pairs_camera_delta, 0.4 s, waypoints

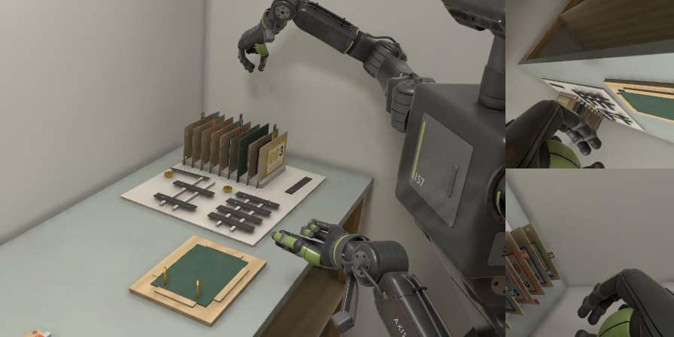R 9 -289 1500, 15 65 74, -95 -13 30, 12, tips 15 33 124, 24 60 125, 6 61 125, -10 40 66, -21 39 60. L 52 126 953, -86 -28 43, -37 -25 -90, 14, tips 15 -32 124, 23 -61 126, 6 -62 125, -10 -40 66, -21 -39 59. Base. Camera 1528, 7 -90 -42

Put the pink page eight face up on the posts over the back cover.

R: position x=-41 y=+57 z=+4 rotation rx=-13.3 ry=-0.3 rz=+10.7 grip=+1 thumb thumb_x=+0 thumb_y=+0 thumb_z=+0 index index_x=+0 index_y=+0 index_z=+0 middle middle_x=+0 middle_y=+0 middle_z=+0 ring ring_x=+0 ring_y=+0 ring_z=+0 little little_x=+1 little_y=+0 little_z=+0 | L: position x=-20 y=+12 z=+81 rotation rx=-26.1 ry=-7.0 rz=+10.7 grip=+1 thumb thumb_x=+0 thumb_y=+0 thumb_z=+0 index index_x=+0 index_y=+1 index_z=-1 middle middle_x=+0 middle_y=+0 middle_z=+0 ring ring_x=+0 ring_y=+0 ring_z=+0 little little_x=+0 little_y=+0 little_z=+0 | base forward=+0 left=+0 turn_left=+0.0
